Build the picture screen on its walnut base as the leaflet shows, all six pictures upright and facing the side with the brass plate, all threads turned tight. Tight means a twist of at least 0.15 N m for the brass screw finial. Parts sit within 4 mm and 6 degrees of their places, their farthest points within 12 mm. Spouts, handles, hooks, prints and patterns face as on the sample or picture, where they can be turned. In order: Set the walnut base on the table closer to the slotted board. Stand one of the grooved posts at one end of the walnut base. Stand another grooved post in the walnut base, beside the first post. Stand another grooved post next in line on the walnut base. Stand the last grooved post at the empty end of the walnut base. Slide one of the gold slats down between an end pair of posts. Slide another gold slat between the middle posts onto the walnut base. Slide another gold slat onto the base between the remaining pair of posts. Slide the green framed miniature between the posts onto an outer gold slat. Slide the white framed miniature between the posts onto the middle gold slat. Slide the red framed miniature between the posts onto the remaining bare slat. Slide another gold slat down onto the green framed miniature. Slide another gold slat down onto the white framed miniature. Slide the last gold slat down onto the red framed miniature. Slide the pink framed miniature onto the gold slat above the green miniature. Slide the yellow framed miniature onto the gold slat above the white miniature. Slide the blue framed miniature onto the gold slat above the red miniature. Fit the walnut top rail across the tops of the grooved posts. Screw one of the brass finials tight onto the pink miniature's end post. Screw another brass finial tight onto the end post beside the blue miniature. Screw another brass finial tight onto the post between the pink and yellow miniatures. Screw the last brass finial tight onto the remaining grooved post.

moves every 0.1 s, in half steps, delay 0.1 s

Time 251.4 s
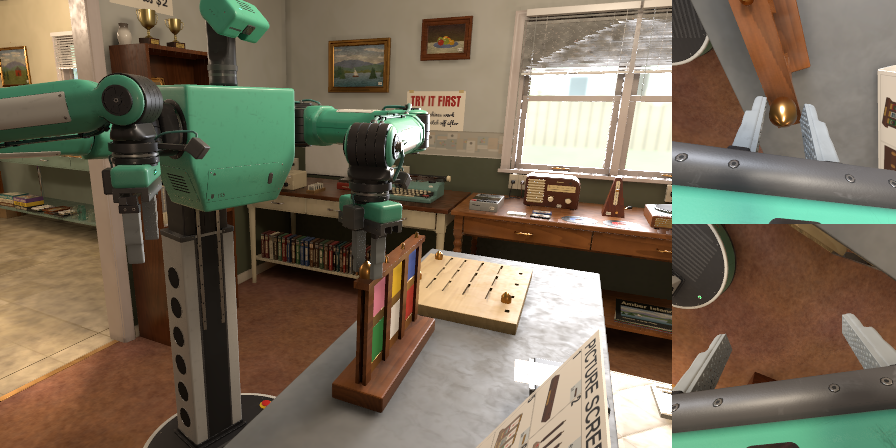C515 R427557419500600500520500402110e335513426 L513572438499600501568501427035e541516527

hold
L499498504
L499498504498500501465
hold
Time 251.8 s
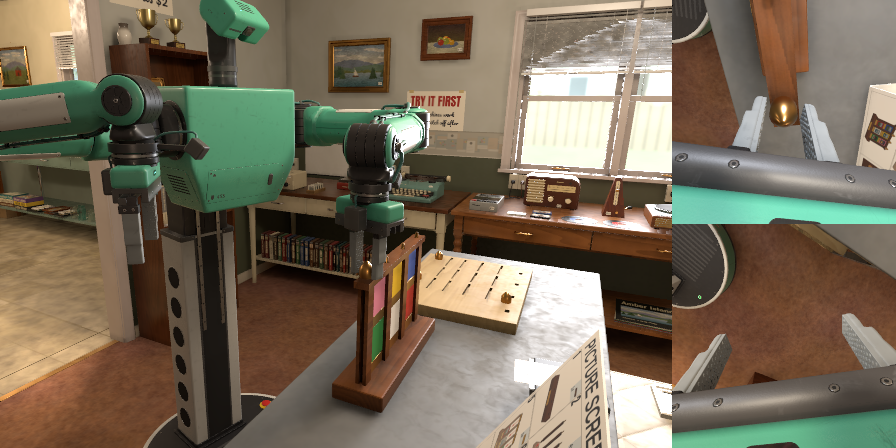C515 R427556419500600500520500402110e335513426 L513572438499600501573501432035e541515527

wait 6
L499500503
hold
hold
L499500503500528500500
L499500503500558500500
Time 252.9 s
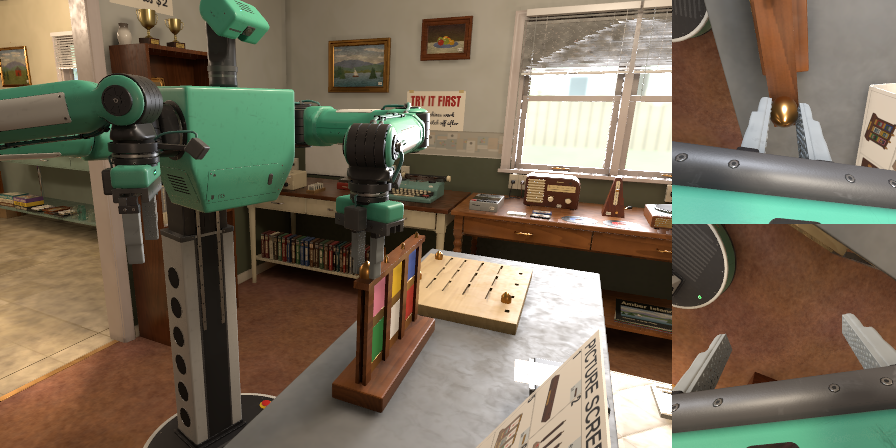C515 R427556419500600500520500402110e335513426 L513572438499600500573501432025e541515527

L499500503500586500500
L499500504498604501500e499506496
L499500504498614501500
L501500504498614501500
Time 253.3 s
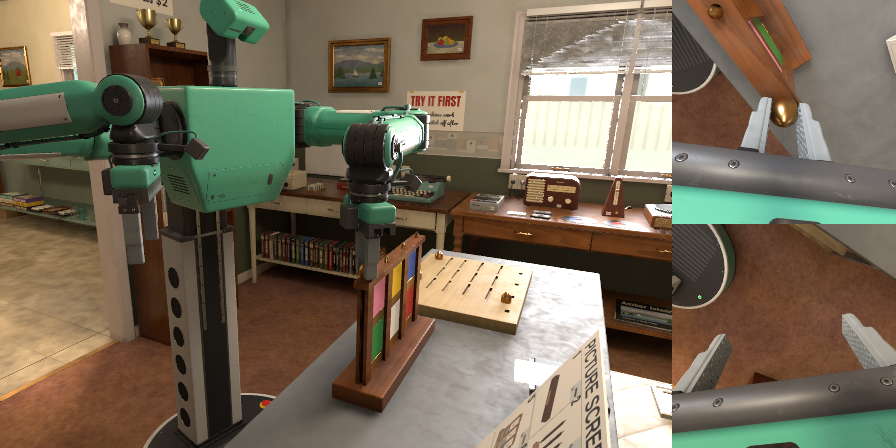C515 R427556419500600500520500402110e335512426 L512572438500600500514500401025e541516527

L499500504500614500500e496504495
L499500503500614500500
L499500503500614500500e497502497
L501500504498614501500
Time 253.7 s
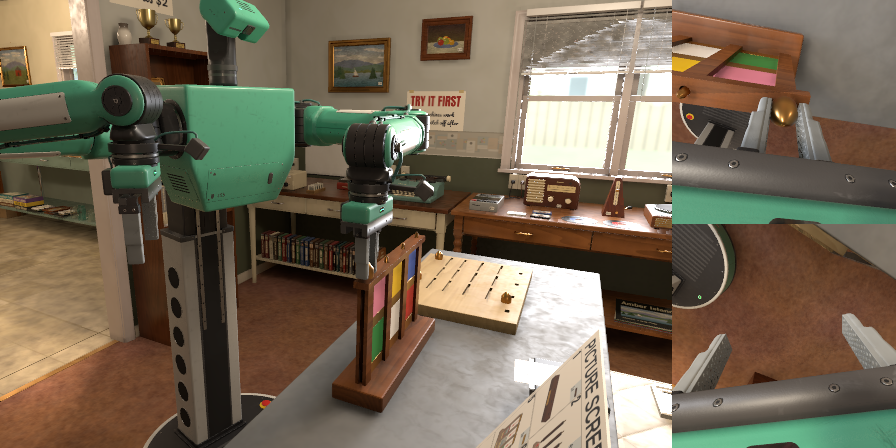C515 R427556419500600500520500402110e335513426 L512572438500600500445500417025e541516527

L501500504498616501500
L499500504500614500500e496502495
L499500503500614500500
L499500503500614500500
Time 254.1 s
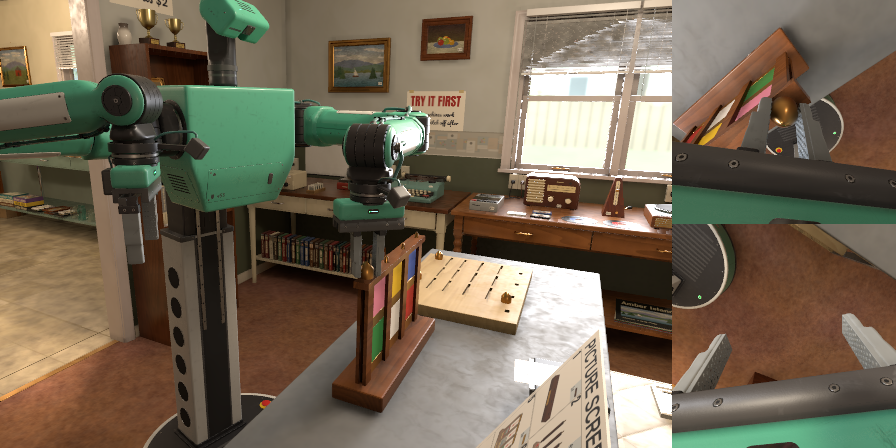C515 R427556419500600500520500402110e335513426 L513572438500600500400500495025e541517527

L499500504500616500500e496504495
L499500504500614500500
L501500504500614500500e496500495
L501500504500614500500
